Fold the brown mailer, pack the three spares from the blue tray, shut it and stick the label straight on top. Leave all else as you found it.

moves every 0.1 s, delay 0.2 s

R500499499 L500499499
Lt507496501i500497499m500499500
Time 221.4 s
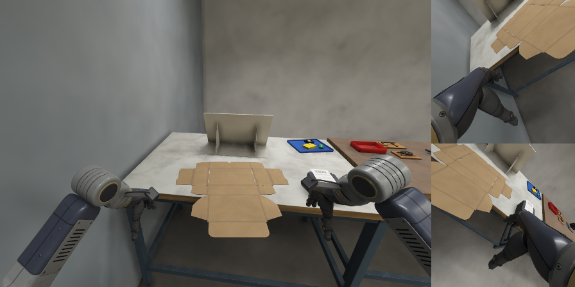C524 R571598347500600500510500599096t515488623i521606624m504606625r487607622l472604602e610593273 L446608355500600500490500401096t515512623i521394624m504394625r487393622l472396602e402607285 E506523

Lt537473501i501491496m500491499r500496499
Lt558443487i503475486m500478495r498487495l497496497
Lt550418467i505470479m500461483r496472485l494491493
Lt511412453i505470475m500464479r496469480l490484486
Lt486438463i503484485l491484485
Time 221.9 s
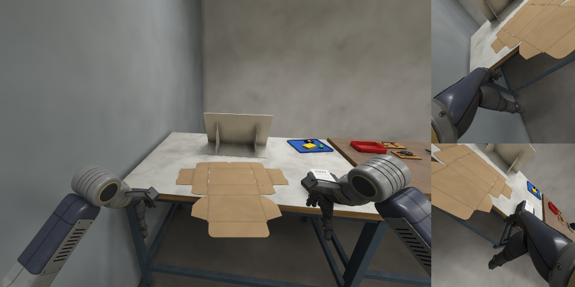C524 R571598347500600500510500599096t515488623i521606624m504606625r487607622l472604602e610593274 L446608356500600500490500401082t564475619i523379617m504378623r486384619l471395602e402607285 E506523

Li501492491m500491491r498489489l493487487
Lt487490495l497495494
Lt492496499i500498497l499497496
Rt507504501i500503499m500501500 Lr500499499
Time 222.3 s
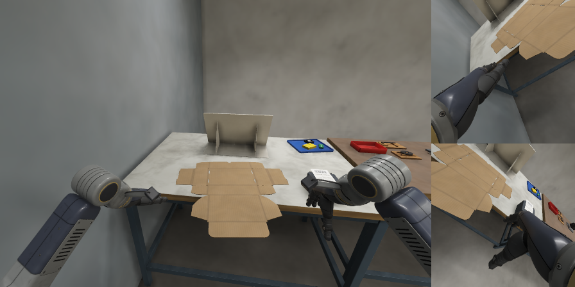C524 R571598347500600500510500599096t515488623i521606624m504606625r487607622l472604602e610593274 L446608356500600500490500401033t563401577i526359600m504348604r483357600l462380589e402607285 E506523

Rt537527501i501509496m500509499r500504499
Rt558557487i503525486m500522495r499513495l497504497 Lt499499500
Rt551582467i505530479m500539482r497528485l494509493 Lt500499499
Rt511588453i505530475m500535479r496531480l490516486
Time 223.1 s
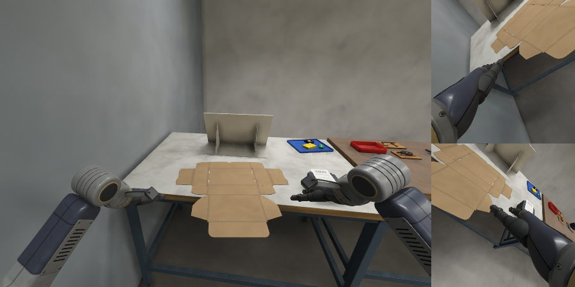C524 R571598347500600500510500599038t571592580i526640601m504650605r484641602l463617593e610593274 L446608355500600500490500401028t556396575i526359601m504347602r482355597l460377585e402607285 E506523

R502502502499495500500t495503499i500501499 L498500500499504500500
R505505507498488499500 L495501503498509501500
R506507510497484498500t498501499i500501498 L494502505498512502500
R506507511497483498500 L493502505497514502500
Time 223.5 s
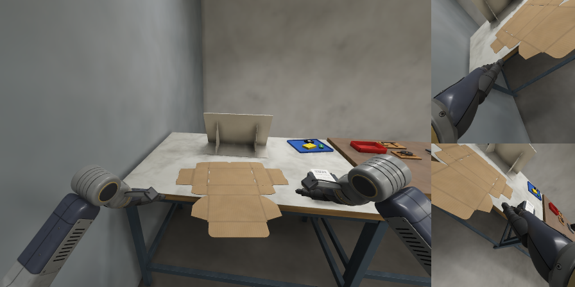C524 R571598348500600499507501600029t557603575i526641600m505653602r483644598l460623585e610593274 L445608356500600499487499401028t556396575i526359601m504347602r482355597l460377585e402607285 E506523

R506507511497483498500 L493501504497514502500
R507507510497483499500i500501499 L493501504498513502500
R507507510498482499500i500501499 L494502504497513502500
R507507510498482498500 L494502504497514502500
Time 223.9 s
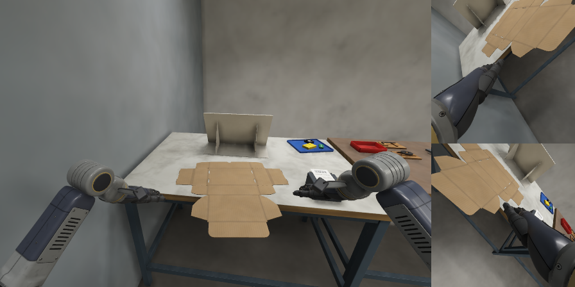C524 R575602353504600494479507597027t555604574i526640601m505653602r483644598l460623585e609592275 L442610358496600495465493406028t556396575i526359601m504347602r482355597l460377585e400604286 E506523

R506507510497483498500i500502498 L494501504497514502500
R506507511497483498500i501503496 L493501504497513502500
R507506510497483498500e495488511 L493502505497513502500
R506507510497483498500i500501499e494488511 L494502504498514502500
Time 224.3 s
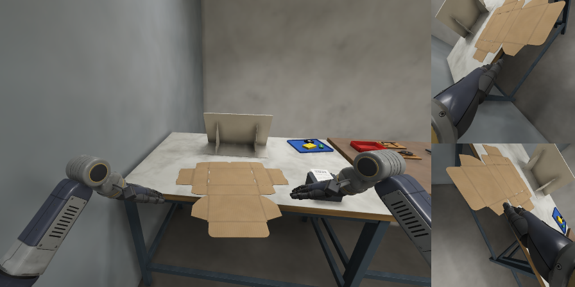C524 R577605357508599491457511589028t555604574i526641600m505653602r483644598l460623585e608590277 L439610360492599491449488415028t556396575i526359601m504347602r482355597l460377585e400601288 E506523

R506507510497483498500i500500499 L494501504498514502500
R506507510497483499500i500501499 L493502504497513502500
R507507510497483498500i500501498 L493502504497513502500
R507507510497483498500 L494502504497513502500
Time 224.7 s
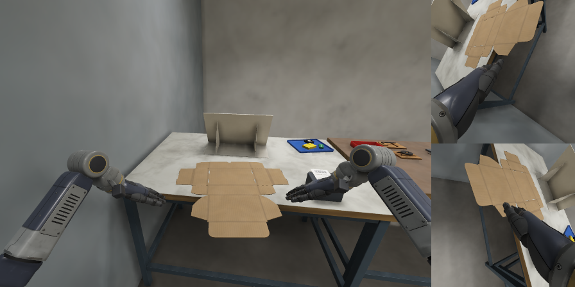C524 R580608362514598489435517574028t555604574i527642599m505653602r483644598l460623585e605585282 L436611362487599490433483428028t556396575i526359601m504347602r482355597l460377585e400597290 E506523

R506507510497482498500i500500499 L494502504497513502500
R506507510498482498500i500499500 L494501504497514502500e503486509
R504505507499487499500i500503496 L496501503498510501500
R502501502499495499500 L498500500
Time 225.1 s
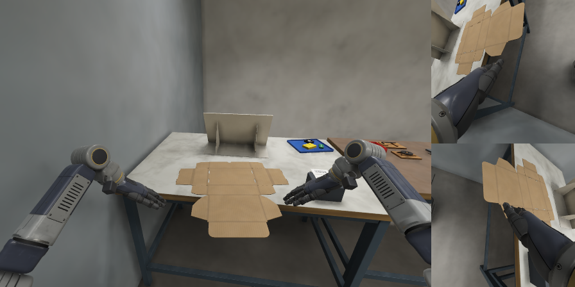C524 R584612367519597488418523553028t555604574i526641600m505653602r483644598l460623585e599579290 L433613364481597488420478444028t556396575i526359601m504347602r482355597l460377585e402593294 E506523

hold
hold
Ri500499500 L500499499
Ri501503496
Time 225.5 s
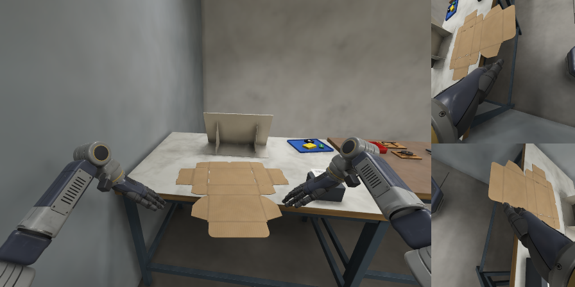C524 R585613369522597489413525543028t555604574i526641600m505653602r483644598l460623585e594575293 L432613365479597488416476452028t556396575i526359601m504347602r482355597l460377585e402590295 E506523

hold
R500500497
Ri500503496
R500499498i500499500
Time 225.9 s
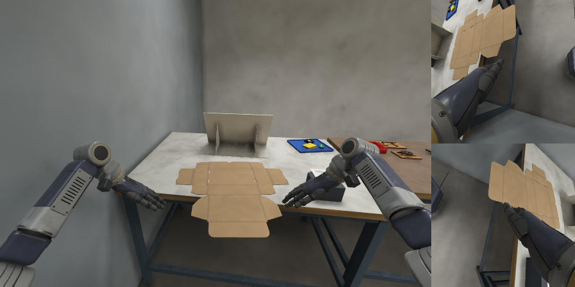C524 R585613369522597489413525543027t555604574i526640601m505653602r483644598l460623585e594575293 L432613365479597488416476452028t556396575i526359601m504347602r482355597l460377585e402590295 E506523

Ri500503496
hold
L500498499
R500494498e499492501 L500493499e501493501
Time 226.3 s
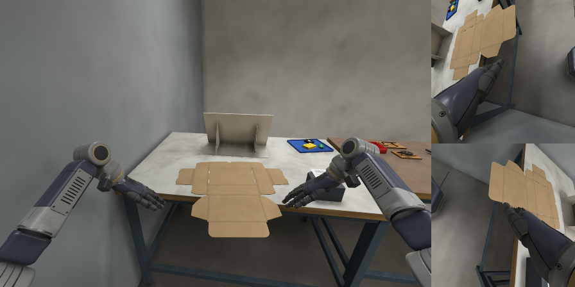C524 R585613369522597489413525543027t555604574i526639602m505653602r483644598l460623585e595576293 L432613365479597488416476452028t556396575i526359601m504347602r482355597l460377585e402590295 E506523

R500486498i500499500e499484501 L501486499e501485501
R501480499i500503497e498480501 L500481498e501481501
R500482498e498482501 L500483498e501483501
R500489498e498489501 L500489499e502489501
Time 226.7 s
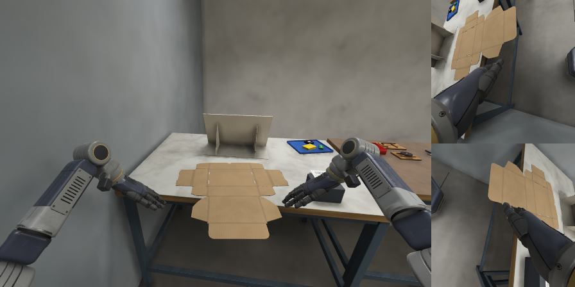C524 R585613369522597489413525543027t555604574i526640601m505653602r483644598l460623585e595575293 L432613365479597488416476452028t556396575i526359601m504347602r482355597l460377585e402590295 E506523

R500497499i500500499
Ri500500499
Ri500500499
Ri501503496
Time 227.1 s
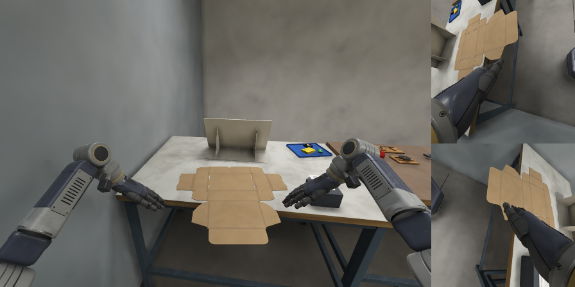C524 R585613369522597489413524543028t555604574i526642599m505653602r483644598l460623585e595576293 L432613365480597488416476452028t556396575i526359601m504347602r482355597l460377585e402591295 E506523

hold
B501500500
B506500500
Ri500503496 B513501500
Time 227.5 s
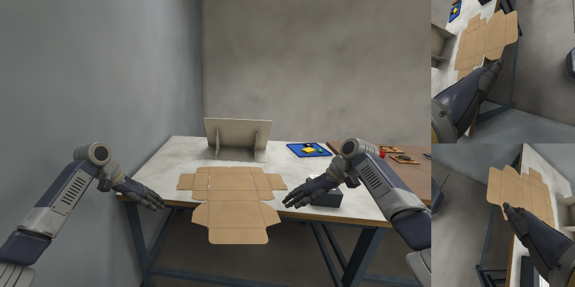C524 R585613369522597489413525543027t555604574i527640601m505653602r483644598l460623585e595576293 L432613365480597488416476452028t556396575i526359601m504347602r482355597l460377585e402591295 E506523

B519501499
B525501499
B531501499
B537502499
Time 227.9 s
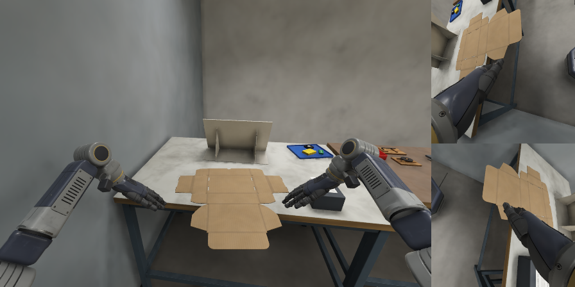C524 R585613370522597489413525543028t555604574i526640601m505653602r483644598l460623585e594576292 L432613366480597488416476452028t556396575i526359601m504347602r482355597l460377585e402591294 E506523

B541502498
B545502498
B549502498
B552503498
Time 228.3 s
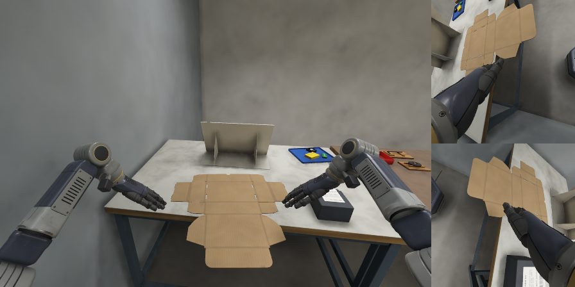C524 R585613369522597489413525543028t555604574i526641601m505653602r483644598l460623585e595576293 L432613366479597488416476452028t556396575i526359601m504347602r482355597l460377585e402591296 E506523

B554503498
B555503498
B555502498
B555502498
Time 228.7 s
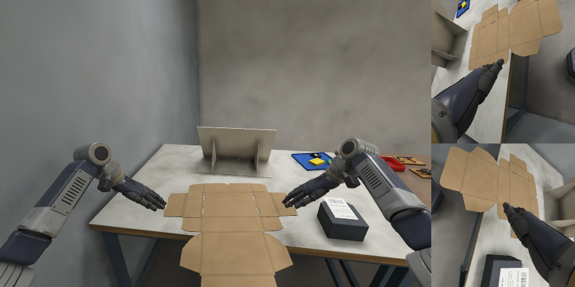C524 R585613369522597489413525543028t555604574i526641601m505653602r483644598l460623585e595576293 L432613365479597488416476452028t556396575i526359601m504347602r482355597l460377585e402591295 E506523

B554503498
B552503498
Ri500499500 B550502498
Ri500503496 B547502499
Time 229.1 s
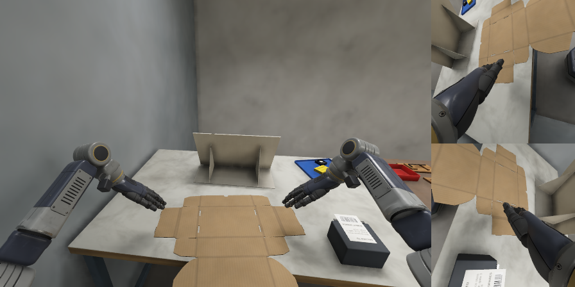C524 R585613369522597489413525543028t555604574i526641601m505653602r483644598l460623585e594576290 L432613365479597488416476452028t556396575i526359601m504347602r482355597l460377585e402591292 E506523

B543502499
B538502499
L500499498 B533502498
B527501499
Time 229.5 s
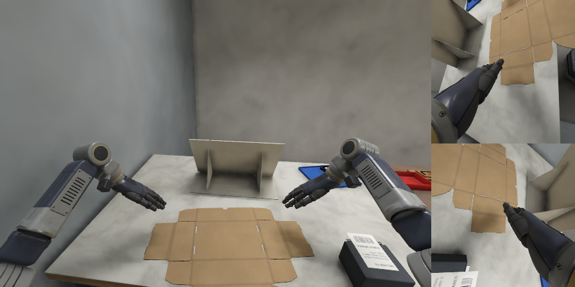C524 R585613369522597488413525543027t555604574i526640601m505653602r483644598l460623585e594576290 L432613365479597488416476452028t556396575i526359601m504347602r482355597l460377585e402591292 E506523

B521501499
Ri500499500 B515501500
Ri501503496 B508501500
hold
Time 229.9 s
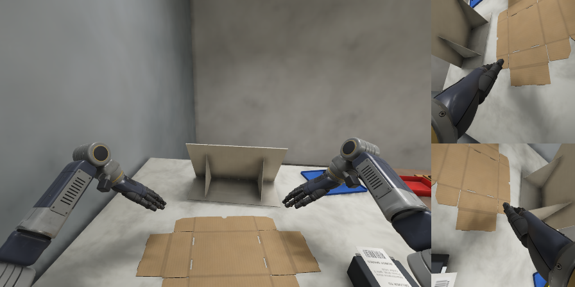C524 R585613369522597488413525543028t555604574i526641601m505653602r483644598l460623585e595576291 L432613365479597488416476452028t556396575i526359601m504347602r482355597l460377585e402591293 E506523

hold
hold
Ri500499500
Ri500503496
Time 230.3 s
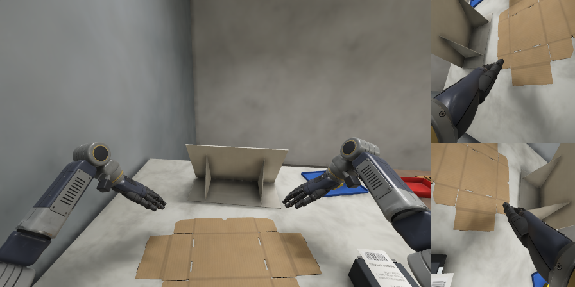C524 R585613369522597489413525543028t555604574i527641600m505653602r483644598l460623585e595576293 L432613365480597488416476452028t556396575i526359601m504347602r482355597l460377585e402591295 E506523

hold
hold
hold
E499506
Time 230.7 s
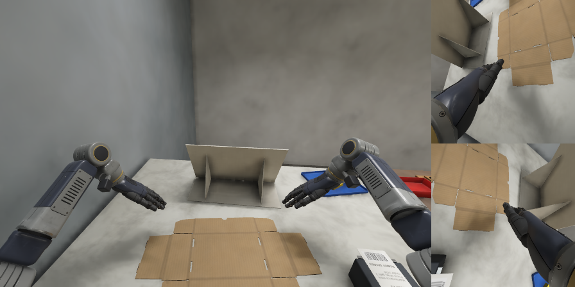C524 R585613369522597489413525543028t555604574i526641601m505653602r483644598l460623585e595576293 L432613365479597488416476452028t556396575i526359601m504347602r482355597l460377585e402591295 E506523

Ri500499500 E494527
Ri500503496 E487557
E481582
E479591
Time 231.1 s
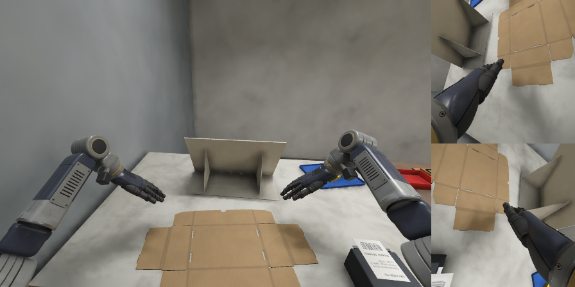C527 R583612371522597489413525542027t555604574i526639602m505653602r483644598l460623585e594574294 L430612365480597488416476451028t556396575i526359601m504347602r482355597l460377585e401589294 E505527

E483577
Ri500499500
Ri501502497
Ri501503496
